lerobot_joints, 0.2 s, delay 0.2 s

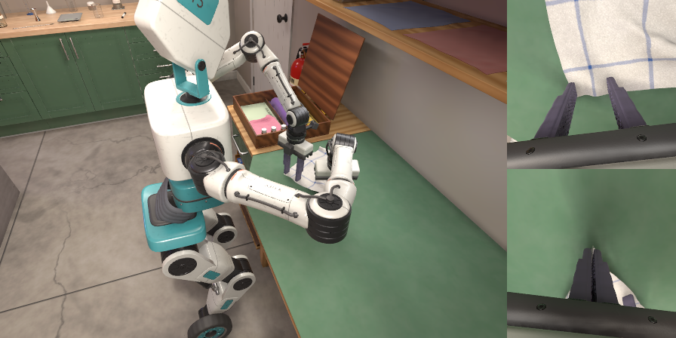R joints 98 56 -101 111 -86 73 -14, 456 -207 46, 10 18 -98, -93 37 -3, 2. L joints 116 -2 -125 94 119 -56 102, 399 -34 14, 0 0 -100, 39 -92 0, 48. Torso joints 278. Base. Camera -36 -818 812, 25 71 -66, 94 -34 -1
{"right_j1.pos": 98.1, "right_j2.pos": 55.6, "right_j3.pos": -100.6, "right_j4.pos": 110.6, "right_j5.pos": -85.8, "right_j6.pos": 72.7, "right_j7.pos": -13.9, "right_grip.pos": 2, "left_j1.pos": 116.4, "left_j2.pos": -2.2, "left_j3.pos": -124.7, "left_j4.pos": 94.0, "left_j5.pos": 119.0, "left_j6.pos": -56.4, "left_j7.pos": 101.7, "left_grip.pos": 38, "t1.pos": 278.1, "forward.pos": 0.0, "left.pos": 0.0, "turn_left.pos": 0.0}

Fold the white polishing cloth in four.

{"right_j1.pos": 98.1, "right_j2.pos": 55.6, "right_j3.pos": -100.6, "right_j4.pos": 110.5, "right_j5.pos": -85.7, "right_j6.pos": 72.7, "right_j7.pos": -14.0, "right_grip.pos": 1, "left_j1.pos": 116.0, "left_j2.pos": -2.6, "left_j3.pos": -124.7, "left_j4.pos": 93.5, "left_j5.pos": 118.9, "left_j6.pos": -56.2, "left_j7.pos": 101.7, "left_grip.pos": 28, "t1.pos": 277.8, "forward.pos": 0.0, "left.pos": 0.0, "turn_left.pos": 0.0}
